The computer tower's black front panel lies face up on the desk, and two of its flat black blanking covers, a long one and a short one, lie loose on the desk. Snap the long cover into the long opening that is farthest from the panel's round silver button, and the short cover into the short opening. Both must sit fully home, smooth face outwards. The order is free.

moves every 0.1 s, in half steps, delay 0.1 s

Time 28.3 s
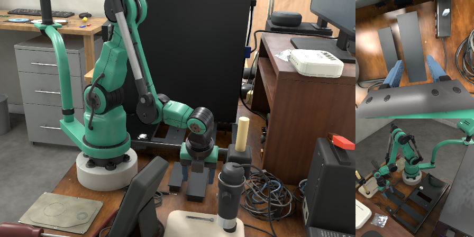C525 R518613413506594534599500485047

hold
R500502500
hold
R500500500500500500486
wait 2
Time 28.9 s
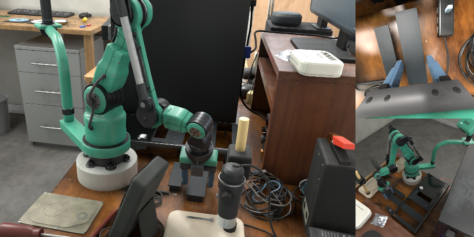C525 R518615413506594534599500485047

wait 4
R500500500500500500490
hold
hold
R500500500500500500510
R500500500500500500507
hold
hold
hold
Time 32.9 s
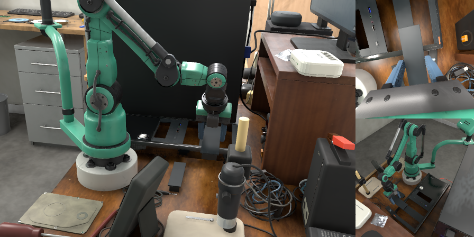C525 R527597438505594534599500486041

R539500590501498498500
R539502587
R532510570
R523518549
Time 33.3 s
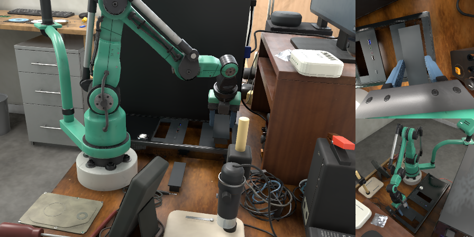C525 R536597456505594534599499487041

R513520530
R507518513
R503514504
R501510503
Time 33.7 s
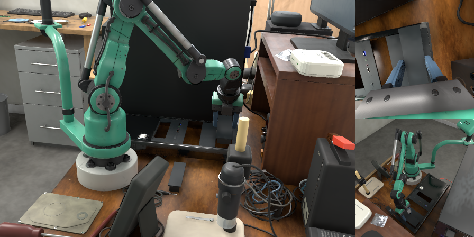C525 R538601462506594534599499486041

hold
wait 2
R501502498
R501504498
R500508500501500503500
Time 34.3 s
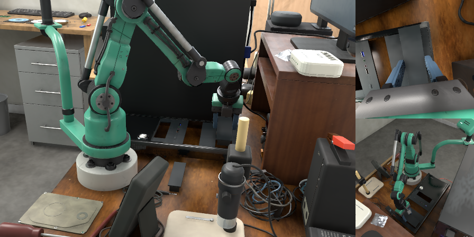C525 R538602462506594534599499486041

R500510500
R502510501500500500500
R500510500
R500512500
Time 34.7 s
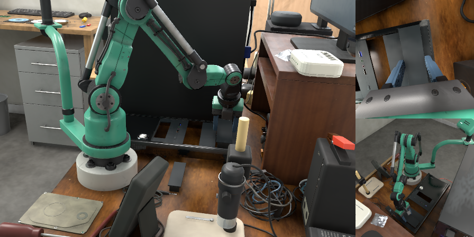C525 R538604462505594535599500486041

R500512500
R500510500
R500510500
R500508500
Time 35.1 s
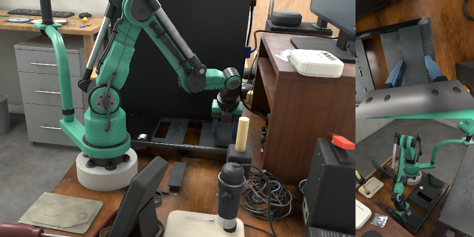C525 R538606462505594534599500486041

hold
R500500500
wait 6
R501498503500500500510
R501498503500500500506
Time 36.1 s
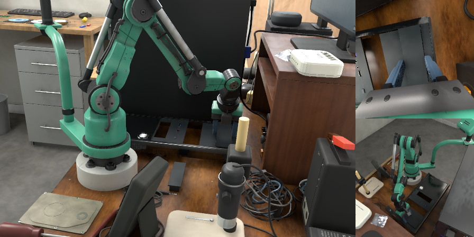C525 R538607462505594534599500486041

hold
hold
R500500500497500501500
R500496500486500501500
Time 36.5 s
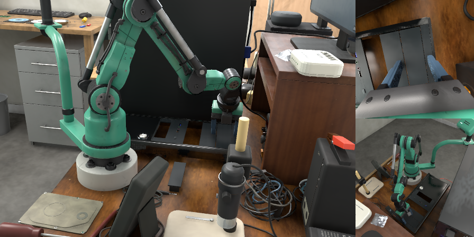C525 R539607462505594534599500486047

R501492498474500502466
R506496497469500503500
R515500494469502503500
R518504492467502502500
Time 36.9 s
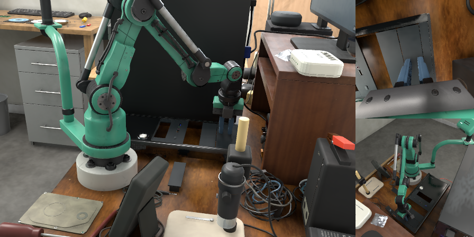C525 R540606462503599516599499486013

R518508492469500503500
R512506495481500501500
hold
hold
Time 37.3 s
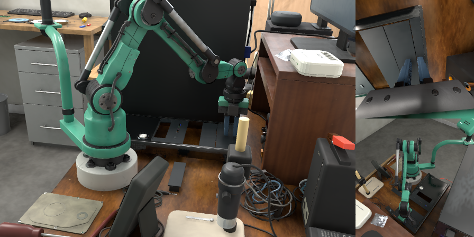C525 R543607460502600498599498486013

hold
R500502500499500502500
hold
R500502500
R500502500502500501500
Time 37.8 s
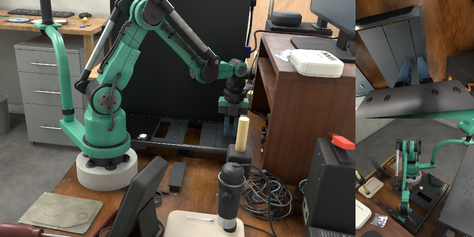C525 R543607460501600498599498486013

R500504500
R500504500
R498504499
R498506499
